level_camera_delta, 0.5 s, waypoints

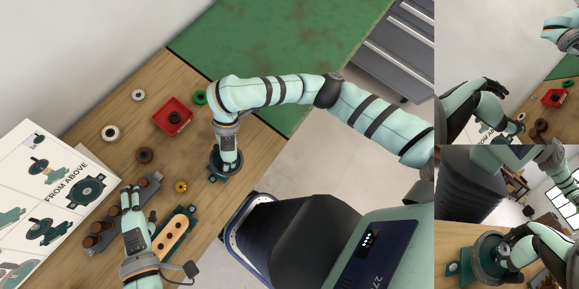R 67 595 139, 0 100 0, 5 0 -100, 19, tips 12 23 104, 20 55 105, 4 54 105. L -123 489 16, -8 82 57, 41 55 -73, 60, tips 12 -3 104, 18 -75 105, 3 -75 105. Base. Camera 710, 6 96 29, 100 -6 0

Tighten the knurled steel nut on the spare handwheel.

R501499500500563500482t507540476i496473488m500484493 L501500500500500500501t500500500i500499500m500500500 B500500500
